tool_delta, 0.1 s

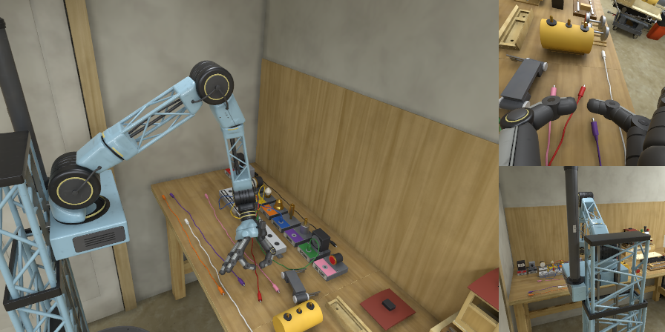R 72 883 869, 22 64 -74, -90 -16 -41, 15, tips 0 -20 158, 30 125 157, 0 18 160, -30 124 157. Base. Camera 973, 2 47 88, 100 -5 0

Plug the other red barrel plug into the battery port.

R490498513500500500499t500500500i500500500m500500500r500500500 B500500500
